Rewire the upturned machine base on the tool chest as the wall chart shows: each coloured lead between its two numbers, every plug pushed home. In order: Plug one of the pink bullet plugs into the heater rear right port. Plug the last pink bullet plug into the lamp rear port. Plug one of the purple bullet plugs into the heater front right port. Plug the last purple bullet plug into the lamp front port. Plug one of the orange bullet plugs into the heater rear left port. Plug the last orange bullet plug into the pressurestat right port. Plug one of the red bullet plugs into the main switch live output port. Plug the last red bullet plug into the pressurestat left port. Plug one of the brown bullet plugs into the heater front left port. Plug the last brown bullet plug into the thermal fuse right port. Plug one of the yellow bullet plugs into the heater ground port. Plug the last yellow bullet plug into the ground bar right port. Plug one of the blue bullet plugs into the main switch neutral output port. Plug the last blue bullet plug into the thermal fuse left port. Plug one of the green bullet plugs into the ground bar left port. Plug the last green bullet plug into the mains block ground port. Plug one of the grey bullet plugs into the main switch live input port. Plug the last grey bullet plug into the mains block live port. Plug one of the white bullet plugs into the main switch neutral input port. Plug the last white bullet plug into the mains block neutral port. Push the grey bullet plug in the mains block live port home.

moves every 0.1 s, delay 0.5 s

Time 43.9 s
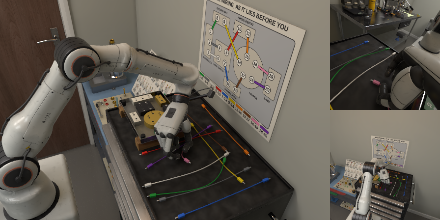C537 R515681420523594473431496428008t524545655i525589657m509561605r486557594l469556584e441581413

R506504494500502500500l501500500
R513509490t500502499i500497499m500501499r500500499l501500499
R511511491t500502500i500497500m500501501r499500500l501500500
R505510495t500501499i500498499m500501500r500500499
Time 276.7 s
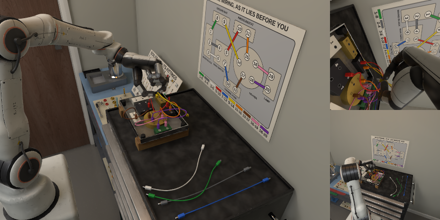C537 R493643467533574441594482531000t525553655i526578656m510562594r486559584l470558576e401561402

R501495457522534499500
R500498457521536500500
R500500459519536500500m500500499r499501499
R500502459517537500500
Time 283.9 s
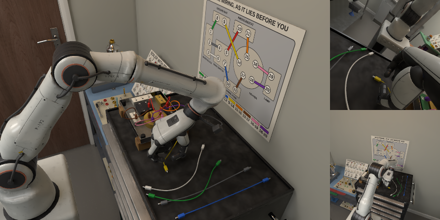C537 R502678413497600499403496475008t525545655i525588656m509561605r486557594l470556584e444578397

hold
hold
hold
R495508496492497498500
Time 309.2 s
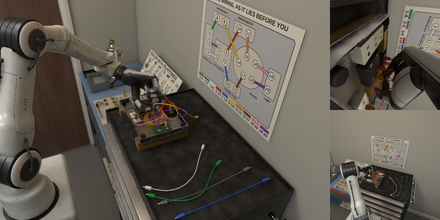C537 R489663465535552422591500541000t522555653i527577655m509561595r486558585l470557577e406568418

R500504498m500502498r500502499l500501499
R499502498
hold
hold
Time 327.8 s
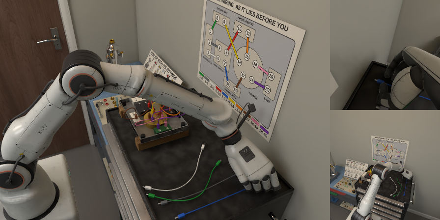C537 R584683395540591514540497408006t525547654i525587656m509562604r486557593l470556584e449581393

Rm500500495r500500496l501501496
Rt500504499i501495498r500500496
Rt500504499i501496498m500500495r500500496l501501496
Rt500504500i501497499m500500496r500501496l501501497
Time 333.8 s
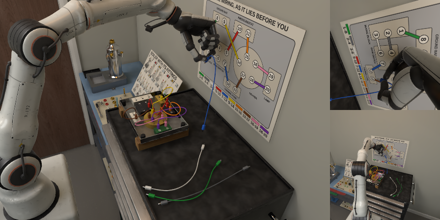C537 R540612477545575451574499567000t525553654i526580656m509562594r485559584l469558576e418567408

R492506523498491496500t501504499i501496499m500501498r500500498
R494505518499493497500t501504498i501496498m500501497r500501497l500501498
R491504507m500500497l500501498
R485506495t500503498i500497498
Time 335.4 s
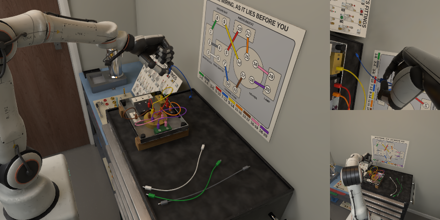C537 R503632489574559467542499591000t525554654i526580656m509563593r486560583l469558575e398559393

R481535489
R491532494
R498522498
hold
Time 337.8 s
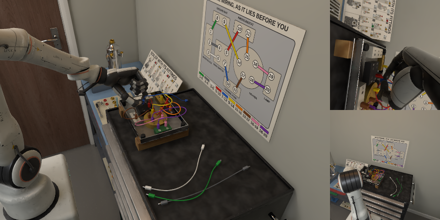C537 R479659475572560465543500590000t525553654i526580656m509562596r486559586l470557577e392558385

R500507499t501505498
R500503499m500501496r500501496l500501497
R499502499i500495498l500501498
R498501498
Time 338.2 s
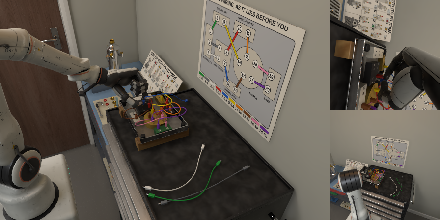C537 R479660475572561465543500590000t525553654i526580656m509562596r486559586l470557577e393558385

R496501498
R496501499
R496501499t501505498i501494497m500500499r500501499l501500499
R498502499t501506497
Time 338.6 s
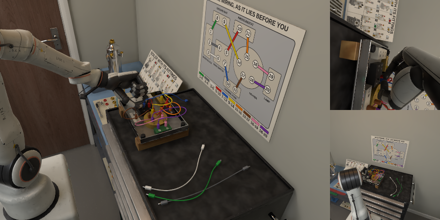C537 R479663475572560465543500590000t525554654i526580656m509564591r486560581l469559574e394558388

R499502499t501507497i501492496
Rt502508496
Rt502509496i502490495
Rt502510496
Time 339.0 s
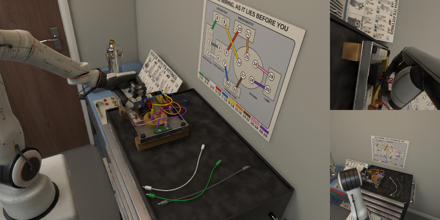C537 R477664475572560466543500590000t525554654i526580657m509564590r486560580l469559573e393558388

hold
hold
R500502498
R501503498
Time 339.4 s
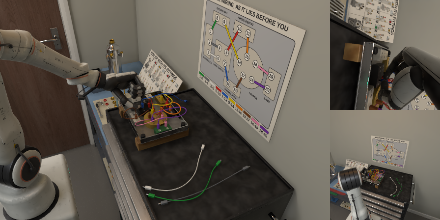C537 R477664476572560465543500590000t525554654i526580656m509564589r486561580l469559572e393558388

R501504498
Rt501507496i501492496
R500503498t501502499i501497499
Rt500499500i500501500
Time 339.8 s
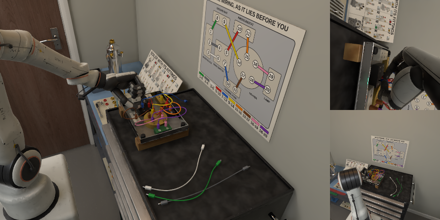C537 R477664475572560465543500590000t525554654i526580657m509564589r486561580l469559572e393558388

Rt501499500
Rt500497500i499503500
Rt500497500i499503500
Rt500497500i500503500
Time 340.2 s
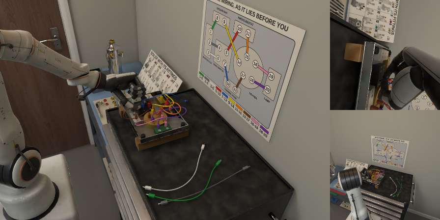C537 R477665475572560466543500590000t525554654i526580657m509564589r486561580l469559572e394558388

Rt500498500m500499506r500497504l501498504
Ri500501500m500499508r500495505l500498505
Rm500499508r500498508l501498508
Rt500499500m500501506r500499505l501498506
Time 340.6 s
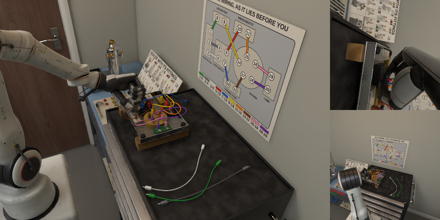C537 R477666475572560465543500590000t525552654i526582657m509564589r486561580l469559572e394558389

Rm500502505r500500504l500500504
Rm500501505r500500503l500500502
Rr500500503l500500503
Rr500500503
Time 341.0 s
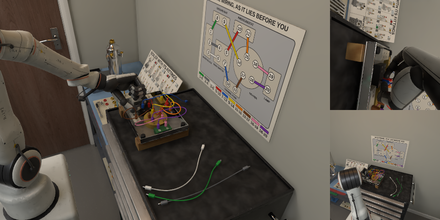C537 R477666475572560465543500590002t525550654i526584657m509562595r486557584l469557576e394558389

Rm500499502r500500503
R501500498l501500501
Rm500499502r500500502
hold
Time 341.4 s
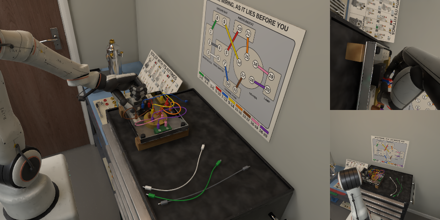C537 R477665475572560465543500590003t525549654i525585657m509563602r486557590l469556582e394558389

Rm500500501
hold
hold
hold
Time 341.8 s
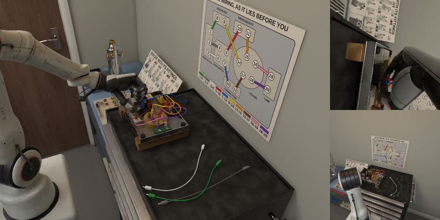C537 R477666475572560465543500590003t525549654i525585657m509562604r486557593l470556584e394558389

R503495498
R508488496
R508487495t499504500i500495500
R504493497
R501498499t500504500i501495500
Rt501503501i501495500
Rt500503501i500495500
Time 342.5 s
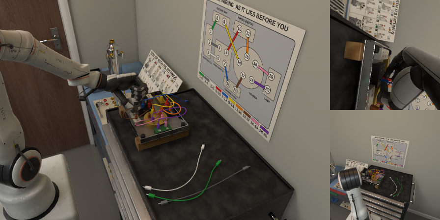C537 R478664475572560465543500590003t525549654i525585657m509562605r486557594l470556584e394558388

Rt500502499i500496498r500500499
Rt501510495i502489494m500500497r500501496l500500497
Rt503516491i504483490m500500495r500500496
R500501499t503518490i504481489r500500496l501501496
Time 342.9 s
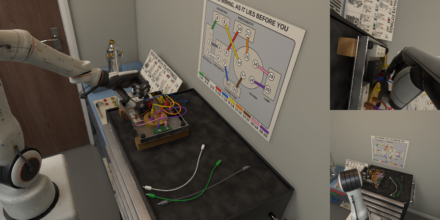C537 R480662474572561465543500590000t524553654i526580657m509562605r486557594l470556584e393558386

R500504499t503519490i504482489m500500495r500500496l501501496
R500507498t503517491m500500496r500500496
R501508498t503518491m500500496r500501496l500501497
R501509498i504482489m500500496r499501496l500501497
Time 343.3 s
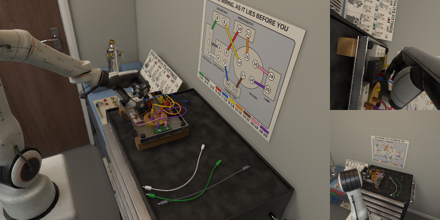C537 R480662474572560465543500590000t524554654i526578657m509562604r486557593l470556584e393558386

R499508499m500500496r499501496l500501497
R498508498m500500496r499501496l500501497
R498509496m500501496r500501497l500501497
R499509495
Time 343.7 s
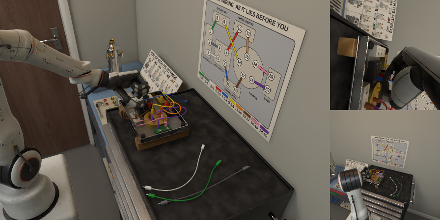C537 R480662474572561466543500590000t524556653i527575656m509562597r486557587l470557578e393558386

R500509496m500502498r500502498l500501498
R501507497
R500505497
R499504497
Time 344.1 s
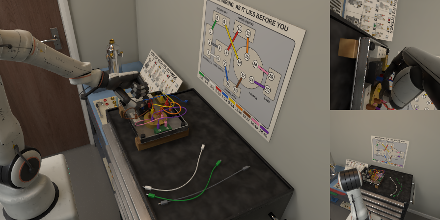C537 R480663475572561466543499590000t523557653i526576656m510562592r486558582l469559574e394558387

hold
Ri504483490r499501500
Rt504514493i503485492l501499501
Rt503511495i502488494m500499501r500500501
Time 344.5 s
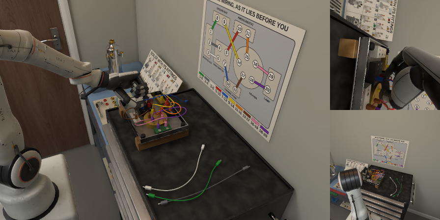C537 R480663475572561466543499590000t523557653i526576656m510564589r486560580l469560572e393558387

Rt503509496i502490495m500499502r500500502l501499502
Rt502502498i501497497m499498507r500498506l501498505
Rt502494501i500506500m499499511r500495507l501497510
R500504497t502491501i499508500m500499507r500499507
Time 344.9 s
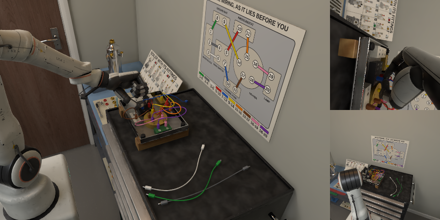C537 R480663475572561466543500590000t523557653i526576656m510564589r486561579l469560572e393558387

Rt502491502i499508501m500500503r500500506l500500504
Rm500500503r500501505l500500503
Rt500499501i499504501r500500503
Rt500501500m500500503r500500502
R500497500t500498500i499506501m500500503
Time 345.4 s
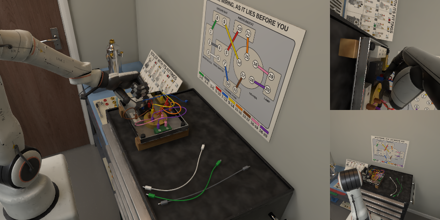C537 R480663474572561466543500590000t523556653i526577656m509562594r486559584l469558576e393558387

R499492500i499506501m500500503r500499501
R497485501i499506501
R495480502501500501500i500499500
R499473503502503503500
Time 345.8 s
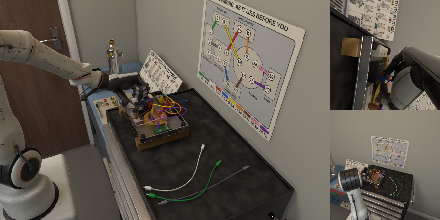C537 R480664474572561465543500590005t525547655i526585656m509562602r486558592l469556584e394558387

R508464505503508505500
R516456508505515508500
R519450510509525511500
R520452510512531513500
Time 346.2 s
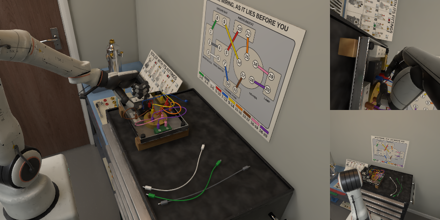C537 R479661474572560465543500590009t525545655i525591657m509562605r486557594l469556585e393558385

R522457512515534513500
R527464514517535511500
R532472516518535508500
R536481517520536505500
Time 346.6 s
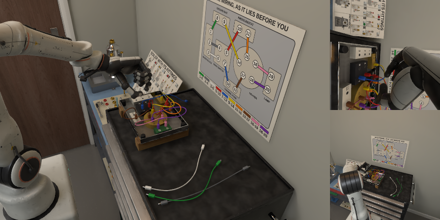C537 R481646477563567461554499584009t525545655i525589657m509562605r486557594l469556585e392558383

R537493519520535502500
R538506520520534500500
R538520520519534497500
R535534518517531495500
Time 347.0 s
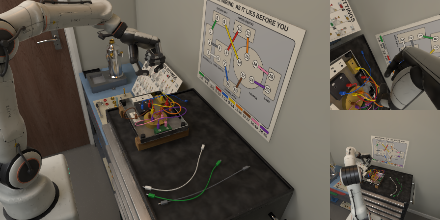C537 R489629482526586456587499549009t525545655i525589657m509562605r486557594l469556585e400560398

R530546516513523494500
R524553512508514495500
R521557511
R517557509501501498500
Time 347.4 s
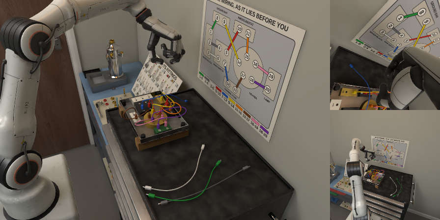C537 R503626493501598479600498496009t525545655i525589657m509562605r486557594l469556585e413568415

R512557506
R507552502
R503542500
R500529499
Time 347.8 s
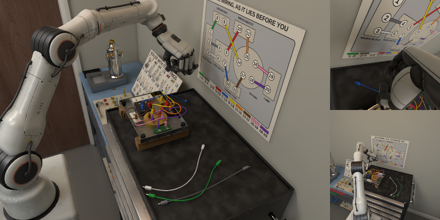C537 R517645501502600498592498460009t525545655i525589657m509562605r486557594l469556585e423578426

R499514498
hold
hold
hold
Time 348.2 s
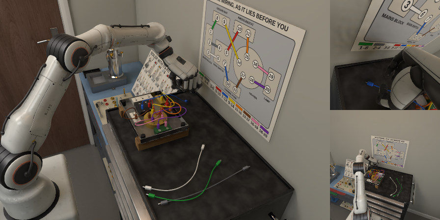C537 R522669505502600498591497459009t525545655i525589657m509562605r486557594l469556585e429586432

R502507503500502500500t500501499i500499499
R505515507500503500500t500503499i501497499m500500499r500501499l501500499
R504517506500502500500t500502500i500497500m500500501r500501500l501500500
R501511502t500501500i500499500m499500500
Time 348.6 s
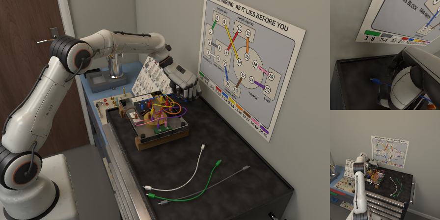C537 R523677505503600499591496459009t525545655i525589657m509562605r486557594l469556585e430587433

R500507499t500503499i500497499m500500498r500500498l500500498
R500506498t500499500i500499500m500500501r500500501l500499500
Rt500501499i500497499m500500499r500500499l500500499
R499499499t500499501i500500501m500500502r500500502l500500501
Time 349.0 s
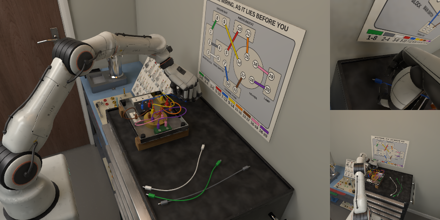C537 R524681507503600498590496457008t525546654i525588656m509562605r486557593l469556585e431591436

R499498499r500500501
Rt500504501i501496501
Rt500505500
Ri500494500
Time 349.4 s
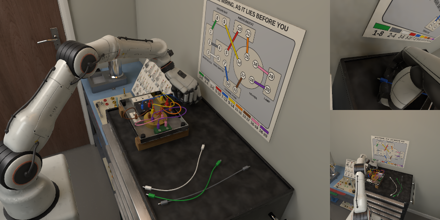C537 R524685508503600498590496457004t525548654i525585656m509561604r486557592l470556583e432593437

Rt499504500i500494500
Rt500499500i500498499
Rt500503498i501496497m500501498r500500498l501500499
Rt501506497i501493496m500500495r500500496l501501496
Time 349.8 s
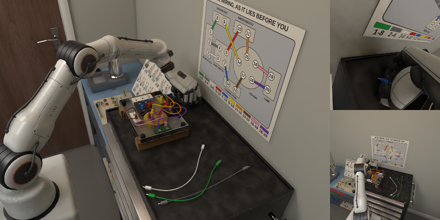C537 R524685508503600499590496457003t525548655i526585657m509561605r486557594l469556584e432593437

Rt501507497r500500496
R500497499m500500495r500500496l501501496
R500494499m500500495r500500496l501501497
R499491498r500500496l501501497
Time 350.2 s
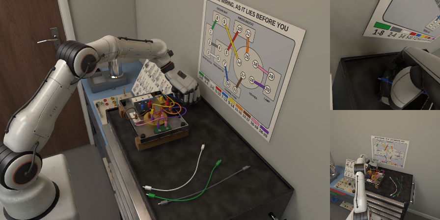C537 R524685508503600499590496457000t524552655i526580658m509561605r486557594l469556584e432593437

R499488498m500500496r500501496l500501497
R499486499m500500496r500501496l500501497
R500484499
R500487499m500500496r499501496l500501497
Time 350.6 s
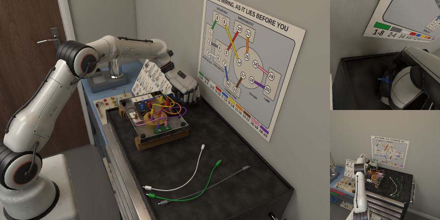C537 R524685508503600499590496457000t524552654i526578656m509562600r486557589l470557580e432593437

R500492499
Rm500501497r499501497l500501497
hold
Rm500502499r500502499l500500499
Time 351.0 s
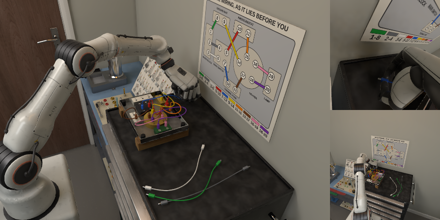C537 R524680508503600499590496457000t524552654i526578656m509562594r486558584l470558576e432591436

hold
R499499498
hold
hold
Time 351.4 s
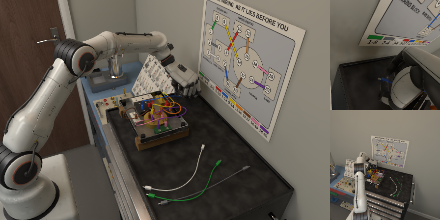C537 R524677508503600499590496457000t524552654i526578656m509562590r486559580l469560573e431591436

hold
R495483495
R491466492r500501499
R489452490t501505498i501495498
R488450490
R487447489
R486447489
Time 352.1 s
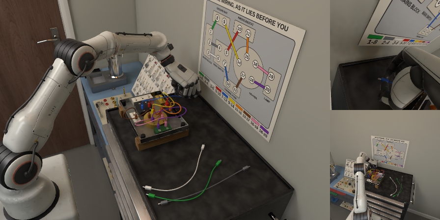C537 R524677507503600498590496457000t524552654i526578656m509564589r486560580l469559572e431591436

R485447488
R482449485498500501500
R477455481495498503500
R470463476490497505500
